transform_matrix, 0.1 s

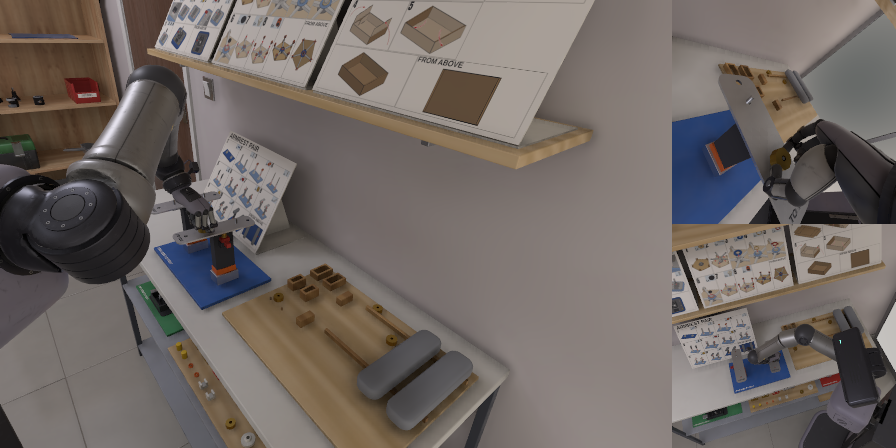R 492 -80 172, 1 0 -100, -42 -91 0, 11, tips 14 23 91, 14 55 92, 6 37 53, -8 36 48. Base. Camera -292 -486 655, 88 9 -47, 13 -99 5
matrix: 0.906 -0.423 0.009 0.492 -0.423 -0.906 -0.002 -0.080 0.009 -0.002 -1.000 0.172; gripper: 0.011; thumb: 0.014 0.023 0.091; index: 0.014 0.055 0.092; middle: 0.006 0.037 0.053; ring: -0.008 0.036 0.048
base: 0.000 0.000 0.000

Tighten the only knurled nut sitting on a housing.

matrix: 0.759 -0.651 -0.002 0.492 -0.651 -0.759 -0.002 -0.078 0.000 0.003 -1.000 0.171; gripper: 0.000; thumb: 0.015 0.030 0.087; index: 0.016 0.047 0.088; ring: -0.008 0.035 0.048
